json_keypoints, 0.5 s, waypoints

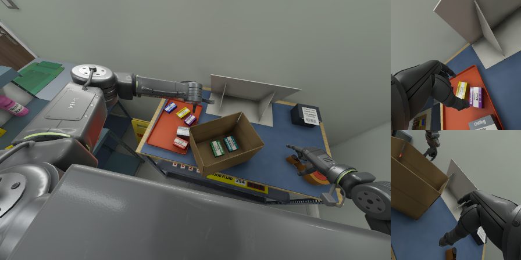R 331 -301 1095, 23 11 -97, 88 41 26, 61, tips 12 -11 103, 13 89 103, 5 37 62, -8 34 55, -18 33 50. L 563 111 1019, -4 7 -100, -98 -18 3, 42, tips 12 -2 105, 13 -76 106, 5 -36 62, -8 -34 56, -18 -33 50. Base. Head 12 60. Camera 118 13 1557, 49 10 -87, 20 -98 0
{"right": {"points": [303.2, -314.9, 1210.6, 295.4, -318.0, 1084.2, 366.7, -284.8, 1105.2], "thumb": [12.5, -10.9, 102.7], "index": [12.9, 89.3, 103.5], "middle": [5.3, 36.9, 62.4], "ring": [-8.0, 34.2, 55.3], "little": [-18.1, 32.7, 50.2]}, "left": {"points": [567.8, 103.1, 1138.2, 532.7, 105.9, 1019.4, 593.3, 117.1, 1017.8], "thumb": [12.4, -2.2, 104.6], "index": [12.8, -76.3, 105.7], "middle": [5.1, -36.5, 62.2], "ring": [-8.4, -33.6, 55.6], "little": [-18.2, -32.9, 50.0]}, "base": [0.0, 0.0, 0.000], "head": [0.203, 1.047]}

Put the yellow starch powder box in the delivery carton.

{"right": {"points": [303.2, -315.1, 1210.4, 295.4, -318.2, 1084.0, 366.8, -285.0, 1105.0], "thumb": [12.6, -11.6, 103.3], "index": [12.7, 88.6, 103.7], "middle": [5.3, 37.0, 62.1], "ring": [-8.0, 34.2, 55.4], "little": [-17.9, 32.7, 50.2]}, "left": {"points": [607.2, 183.1, 1093.3, 583.8, 158.9, 974.1, 624.3, 205.1, 972.6], "thumb": [12.3, -2.3, 104.6], "index": [12.8, -76.4, 105.7], "middle": [5.1, -36.2, 63.0], "ring": [-8.4, -33.7, 56.4], "little": [-18.1, -32.9, 50.5]}, "base": [0.0, 0.1, 0.000], "head": [0.201, 1.047]}
